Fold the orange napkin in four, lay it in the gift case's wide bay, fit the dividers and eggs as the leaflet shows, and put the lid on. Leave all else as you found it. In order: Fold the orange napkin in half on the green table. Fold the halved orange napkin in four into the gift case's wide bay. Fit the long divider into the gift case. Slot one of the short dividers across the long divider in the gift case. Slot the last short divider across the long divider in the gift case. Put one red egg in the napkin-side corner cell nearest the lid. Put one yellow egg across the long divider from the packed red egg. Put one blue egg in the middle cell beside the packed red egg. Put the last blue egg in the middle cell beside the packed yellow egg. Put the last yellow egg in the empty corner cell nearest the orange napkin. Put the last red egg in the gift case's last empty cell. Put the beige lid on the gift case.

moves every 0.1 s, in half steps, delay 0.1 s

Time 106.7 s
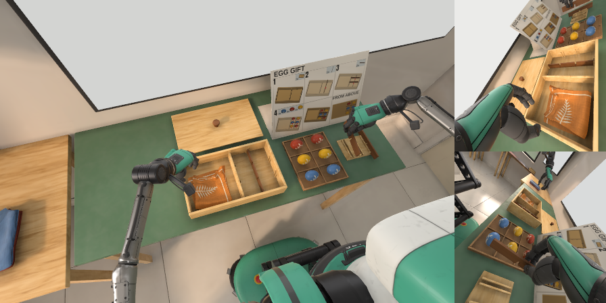C563 R622698372490600499401490491000t515540623i523554625m506553624r490541557l479540552e688646305 L469685325500600500453500412042t515482624i524425625m507425625r490460566l479461560e455636222

R420504480500536500500
R418504480500538500500
R417502479501538502500
R417502479501536502500
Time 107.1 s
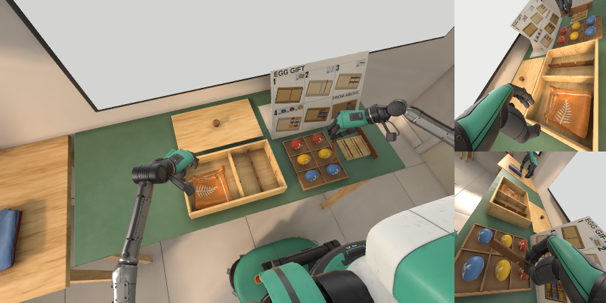C563 R605698368491600501402491518000t515540623i523554625m506553624r490543556l478541551e689646304 L469685325500600500453500412042t515482624i524425625m507425625r490460566l479461560e455636222

R417502479500536500500
R417502477500538500500e474510526
R418500480502538501500
R418502480502536501500
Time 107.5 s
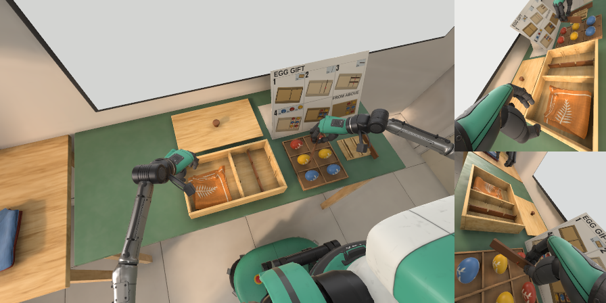C563 R585699363491600505412490547000t515540623i523554625m506553624r490543556l478541551e683649310 L469685325500600500453500412042t515482624i524425625m507425625r490460566l479461560e455636222

R418502480499536502500
R418502480499538502500
R418502482500538500500
R417502479500538500500
